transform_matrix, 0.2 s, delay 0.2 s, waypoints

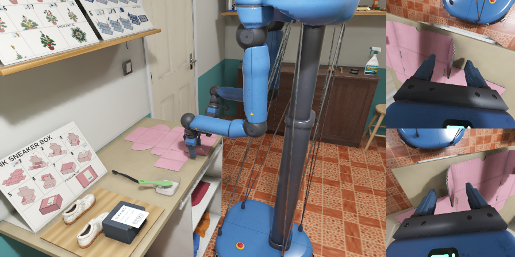R 376 -147 53, -1 37 -93, -6 93 37, 70. L 362 116 53, 2 -37 -93, -5 93 -37, 70. Base. Camera -153 1226 807, 38 -80 -46, -91 -41 -3
right matrix: -0.998 -0.057 -0.014 0.376 -0.058 0.927 0.369 -0.147 -0.008 0.370 -0.929 0.053; gripper: 0.070
left matrix: -0.999 -0.050 0.021 0.362 -0.054 0.927 -0.371 0.116 -0.001 -0.371 -0.928 0.053; gripper: 0.070
base: 0.000 0.000 0.000

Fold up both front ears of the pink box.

right matrix: -0.998 -0.056 -0.014 0.373 -0.058 0.937 0.343 -0.107 -0.006 0.344 -0.939 0.069; gripper: 0.036
left matrix: -0.999 -0.050 0.018 0.364 -0.053 0.937 -0.344 0.078 0.000 -0.345 -0.939 0.069; gripper: 0.036
base: 0.000 -0.001 0.000
